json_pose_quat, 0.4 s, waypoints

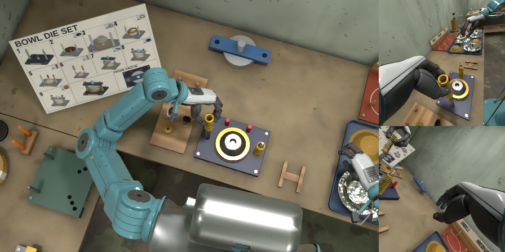R 411 -256 193, 40 31 -86, 71 48 51, 19, tips 15 30 125, 23 64 125, 6 64 125. L 397 151 224, -32 -31 -89, -70 71 0, 19, tips 15 -28 124, 24 -62 125, 6 -62 125. Base. Camera 18 75 1489, 26 9 -96, 30 -95 -1
{"right": {"position": [0.411, -0.256, 0.193], "rotation": [0.110, 0.449, 0.854, 0.238], "gripper": 0.019, "thumb": [0.015, 0.030, 0.125], "index": [0.023, 0.064, 0.125], "middle": [0.006, 0.064, 0.125]}, "left": {"position": [0.397, 0.151, 0.224], "rotation": [0.214, 0.371, -0.899, 0.087], "gripper": 0.019, "thumb": [0.015, -0.028, 0.124], "index": [0.024, -0.062, 0.125], "middle": [0.006, -0.062, 0.125]}, "base": [0.000, 0.000, 0.000]}

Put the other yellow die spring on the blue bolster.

{"right": {"rotation": [0.108, 0.447, 0.857, 0.234], "thumb": [0.015, 0.029, 0.124], "middle": [0.006, 0.063, 0.125]}, "left": {"position": [0.397, 0.151, 0.214], "rotation": [0.220, 0.371, -0.898, 0.088], "gripper": 0.004, "thumb": [0.017, -0.043, 0.120], "index": [0.022, -0.055, 0.123], "middle": [0.006, -0.053, 0.121]}}
